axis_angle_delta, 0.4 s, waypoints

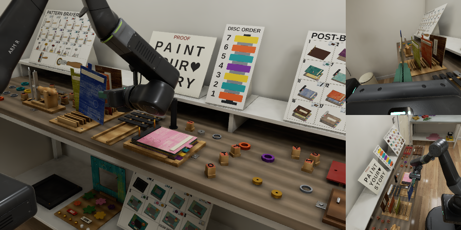R 471 -98 159, 19 97 -16, 98 -20 -7, 1. Base. Camera -243 -716 462, 82 43 -37, 47 -88 2

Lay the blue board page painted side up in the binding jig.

position: -0.9 -6.0 0.3; rotation: 0.65 0.52 -0.55 26.4; gripper: 0.0
base: 0.0 0.0 0.0
